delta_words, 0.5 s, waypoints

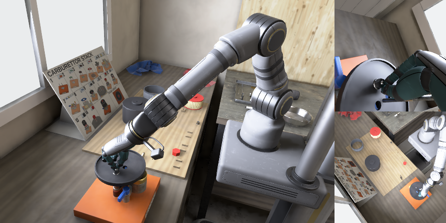R -97 463 493, -3 98 17, -99 0 -14, 0, tips 10 36 103, 14 43 105, 5 38 60. Base. Camera 1430, 4 49 87, 100 -9 0

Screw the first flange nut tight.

R right 4 down 5 near 4 tipaway 0 open 1t503502500i501496499m500498497 B500500500
